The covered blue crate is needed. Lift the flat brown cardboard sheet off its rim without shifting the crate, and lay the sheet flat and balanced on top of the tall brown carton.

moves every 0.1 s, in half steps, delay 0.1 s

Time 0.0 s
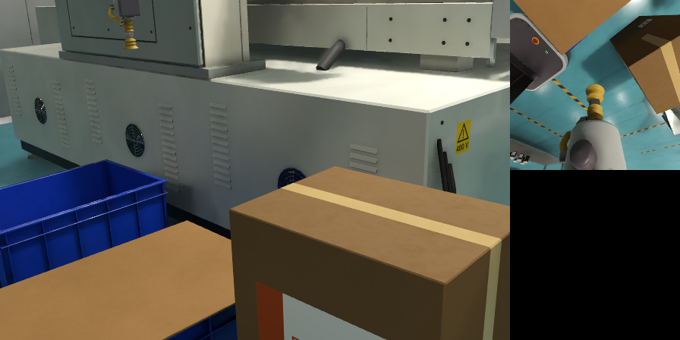C518 R445524497500600501593499537040e424483486

hold
R497512507502500496500
R491530516503500493500
R485554528508500486500
R481570538511500481500
R476586544515500476500
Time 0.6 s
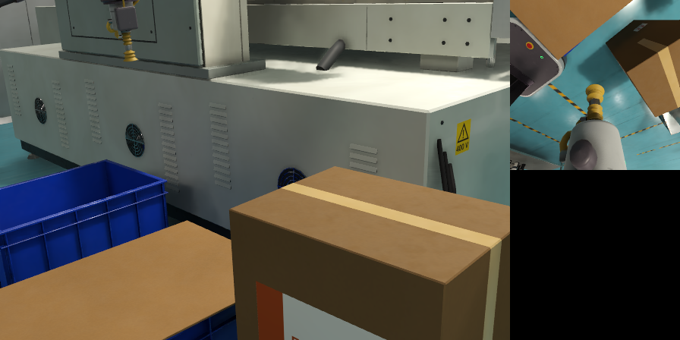C518 R443531501507600505593492537040e420488487

R473594551518500475500
R471598555516500479500
R470598557514500484500
R470598557510500491500
R470598557508498497500
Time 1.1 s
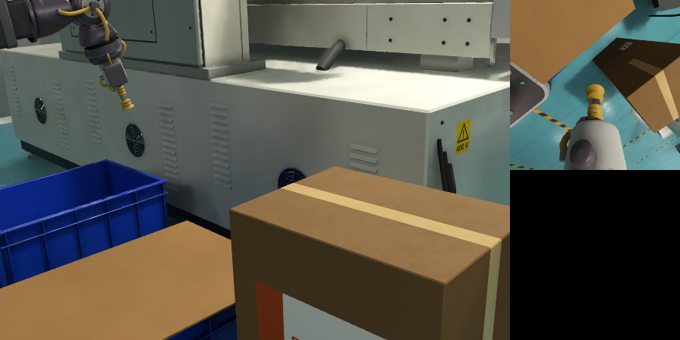C518 R437555514524596516590472534040e406509491

R472598558
R470600557504500502500
R470600557503500503500
R471600555505500504500
R472598553
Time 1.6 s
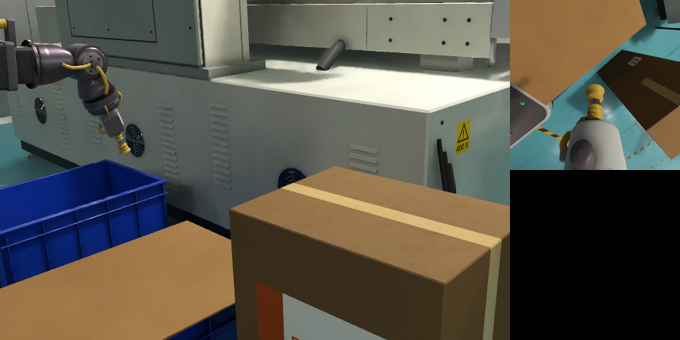C518 R429580528523595520590471534040e400529501

R472602553503498503500
R472602553503498503500
R474604552
R473604549501500503500
R475606546498500505500
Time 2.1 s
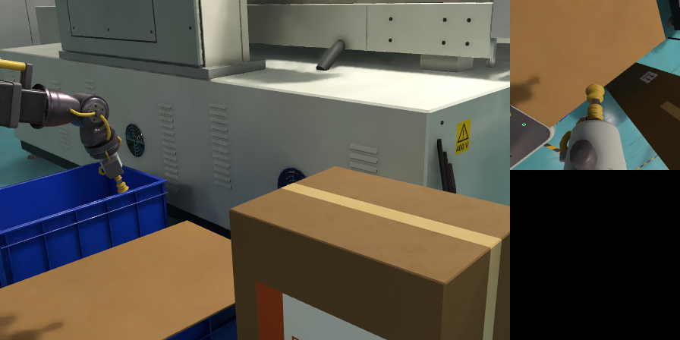C518 R422605541521595522590472534040e396550512

R476606544493500510500
R480606539490500513500
R482610536485500515500
R484612530481500518500
R487606525481500518500
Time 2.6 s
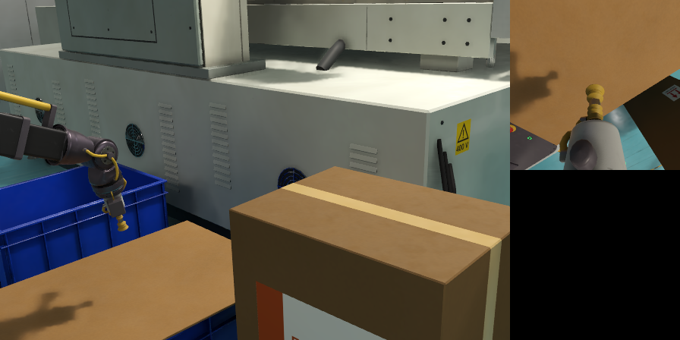C518 R417632551512598514592484535040e397572525

R493596516482500516500
R496580509484500512500
R498562505487500510500
R499540502
hold
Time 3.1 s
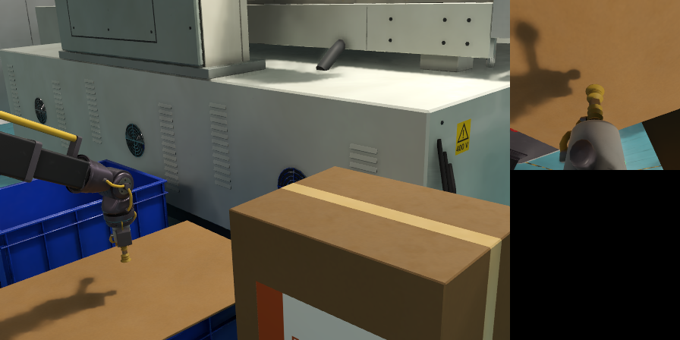C518 R415653555501600500593499537040e402592537

hold
hold
hold
R500518500
R500538500
R500558500
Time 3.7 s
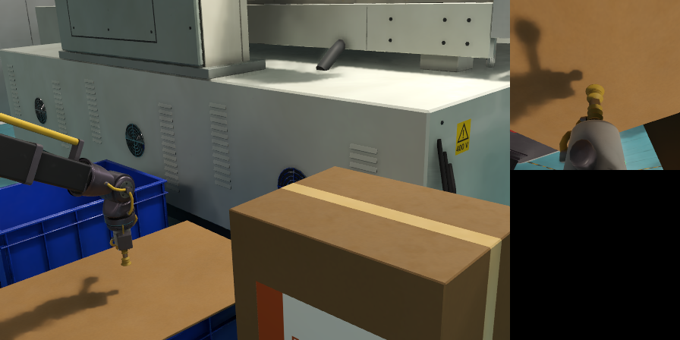C518 R415655554500600500593499537040e402594537

R500562500499500502460
R498556499
R500542500
R500530500
R500522500
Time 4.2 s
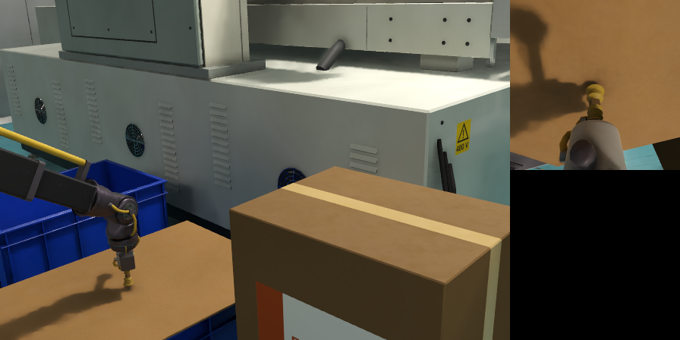C518 R415668554500600500593500537000e403606538

hold
R500508500
hold
hold
R500496500
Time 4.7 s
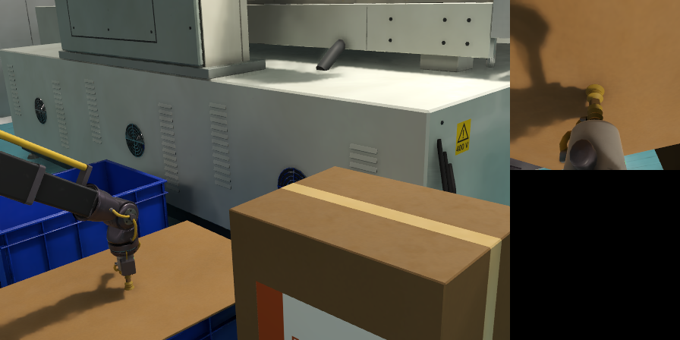C518 R415670554500600500593500537000e403608538

R500484500
R500462500
R500444500
R500424500
R500414500
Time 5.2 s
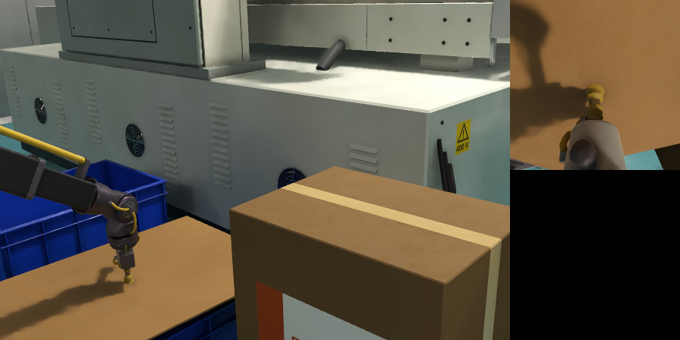C518 R415665554500600500593501537000e403603538

R500410500
R501418498
R501432498
R500446500
R500470500
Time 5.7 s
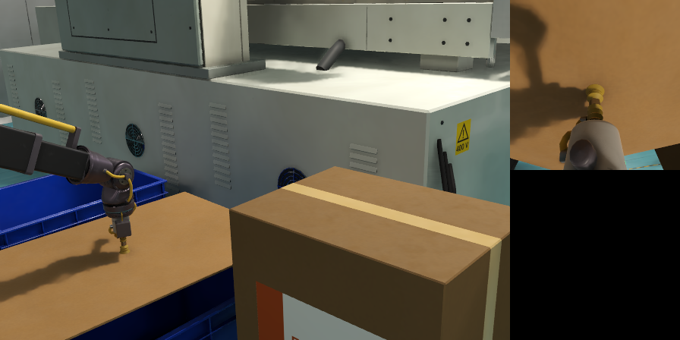C518 R416645554500600500593500537000e402585537

hold
hold
hold
R501476498
R503452497
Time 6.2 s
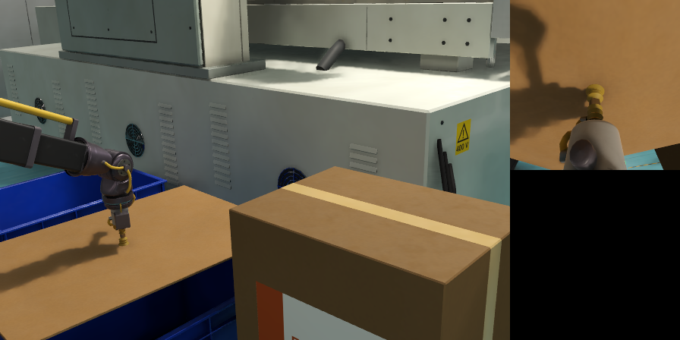C518 R416641554500600500593500537000e402582536

R506428496
R506416496
R506400496
R507388494
R509384495501498498500
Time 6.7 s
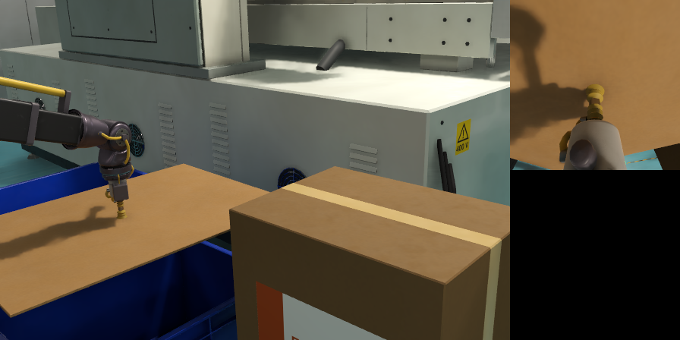C518 R417621553500600500593501537000e403567535

R511384494
R518386488
R528388482
R546400470
R562414460500500500500
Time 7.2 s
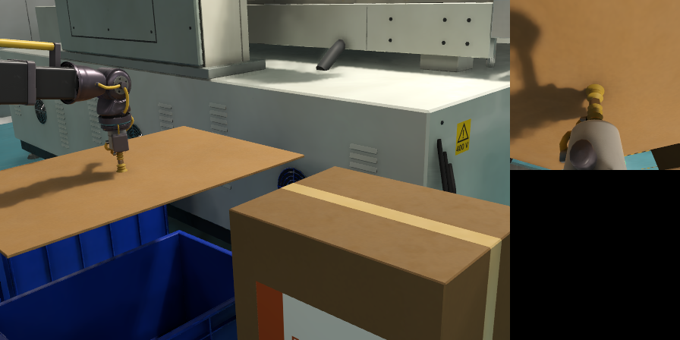C518 R422593550500600500593500538000e405543532

R577428451
R585442446500498500500
R592456442
R596464438
R597472436
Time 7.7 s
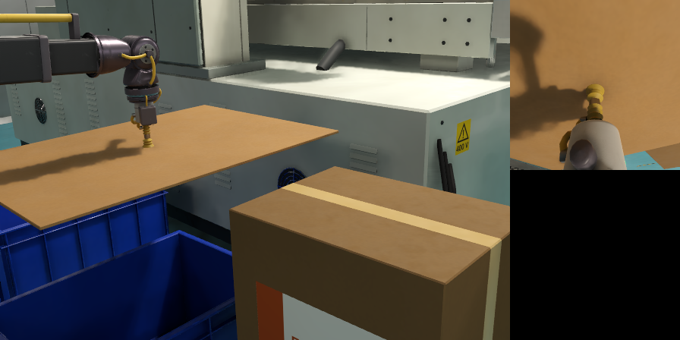C518 R442578538500600500592500539000e421529522

R598478439
R598482437498498499500
R598486439
R598492437
R598496437500500500500
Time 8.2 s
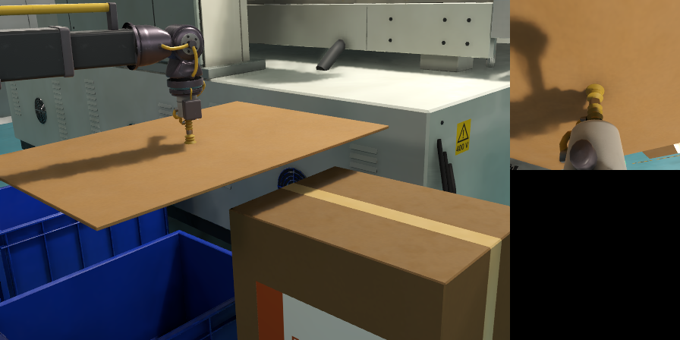C518 R466573522500600500592500540000e443524510

R598498437
R598498437
R598500437
R598502437
R598502439500498500500
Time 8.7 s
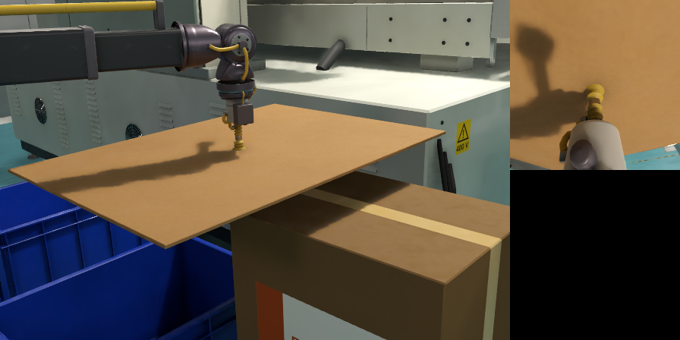C518 R491573506500600500592500540000e466524497

R598502437
R599502435
R598502437
R598504437
R598506437
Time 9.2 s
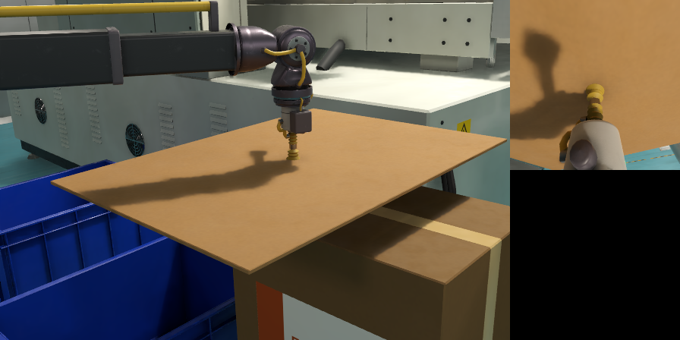C518 R515574490499600500591501541000e489525484

R598512437
R596518438
R590526442
R575534450
R558542464
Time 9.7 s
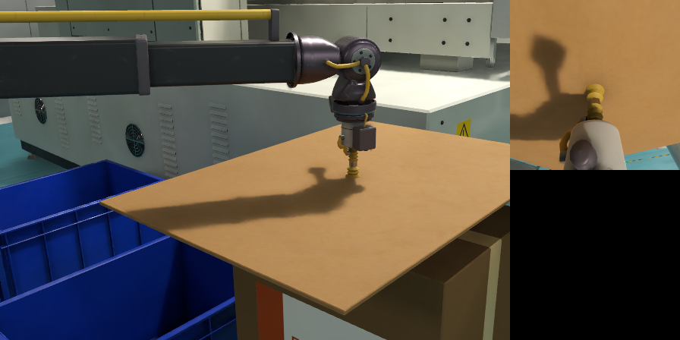C518 R539579475499600500591500541000e512529471

R537546475
R518542488
R506534496
R500526500
R499520502
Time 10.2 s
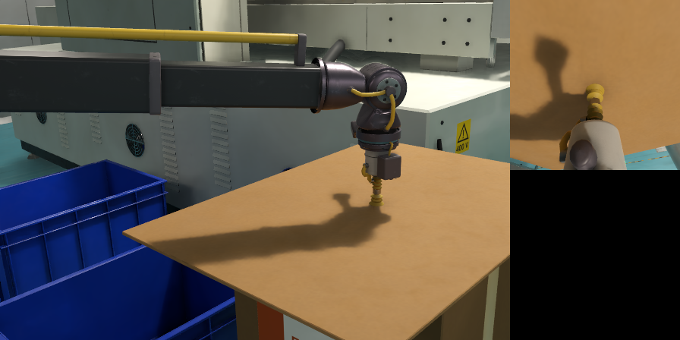C518 R545589471500600500591500541000e521538467

R499510502
hold
hold
R499510502500500500530
hold
hold
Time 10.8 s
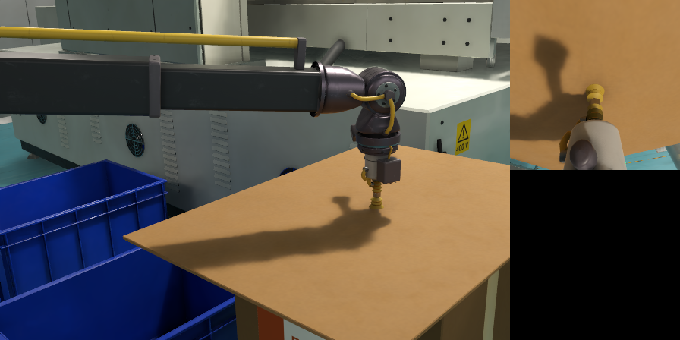C518 R545590471500600500591500541000e521540467

hold
hold
R500502500
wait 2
R499496502
R497486501
R497470501501500498500
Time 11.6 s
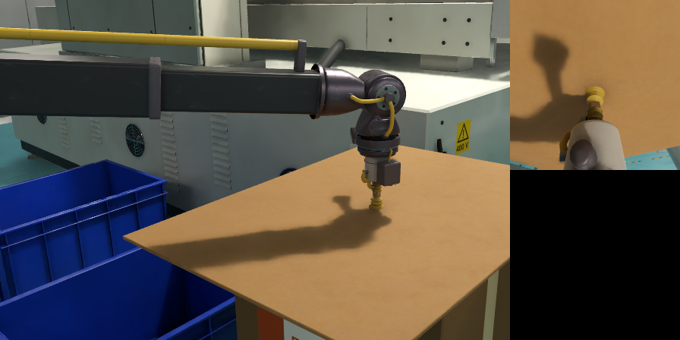C518 R545591471500600500591500541040e521540467

R496454500501500494500
R490436498501500487500
R482420496503500479500
R469412495504500476500
R459412493506500472500
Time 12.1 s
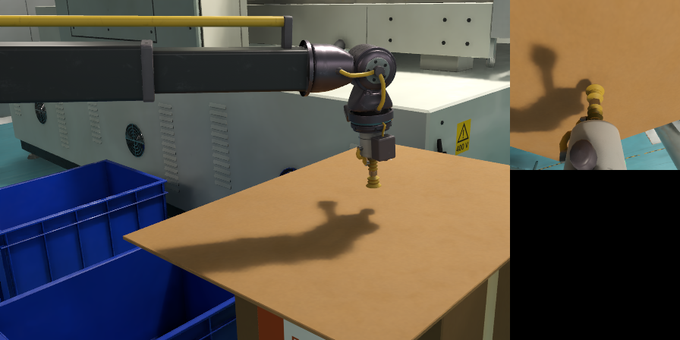C518 R544579471508600501591493541040e515530466

R451422491504500471500
R445432491504500471500
R449450492504500477500
R458464492503500484500
R474478495502500490500
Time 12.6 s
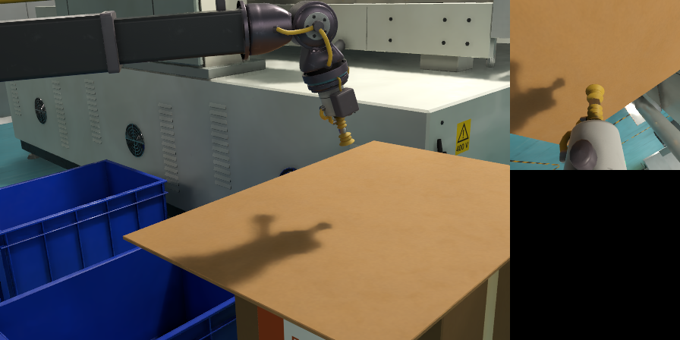C518 R532561469530595505587470540040e493515462

R486490498
hold
hold
hold
hold
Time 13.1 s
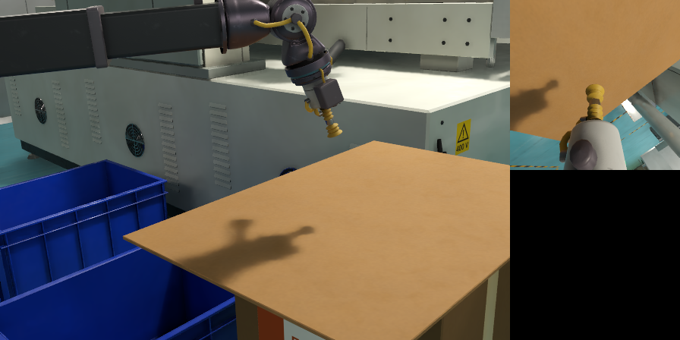C518 R528558468534594506585466540040e487514461

hold
hold
hold
hold
hold
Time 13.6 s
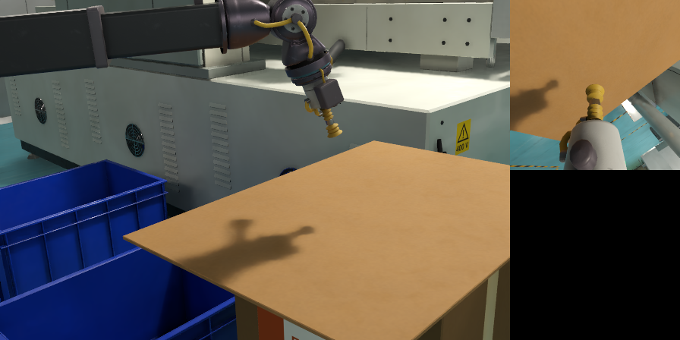C518 R528558468534594506585466540040e487514461

done
